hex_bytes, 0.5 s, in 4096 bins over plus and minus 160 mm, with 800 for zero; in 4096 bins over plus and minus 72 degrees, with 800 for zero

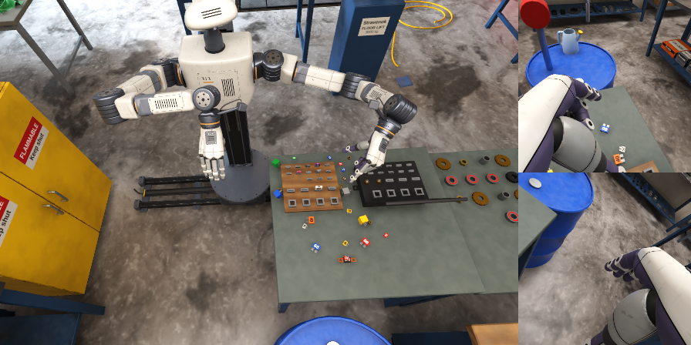R -159 799 508, 0 100 0, 5 0 -100, 96, tips 15 -12 123, 21 106 124, 4 106 125, -13 107 122, -28 104 102. L 257 787 480, -64 77 -1, -1 1 100, 72, tips 15 12 123, 15 -106 124, 6 -44 75, -10 -40 66, -21 -39 60. Base. Camera 2019, -3 86 50, 100 4 0

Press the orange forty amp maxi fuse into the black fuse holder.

8008008008008008000008008008008008008008008008008008008008008008009B355A8F17C6811836411800800800800800800800800800800800800800800800800800800
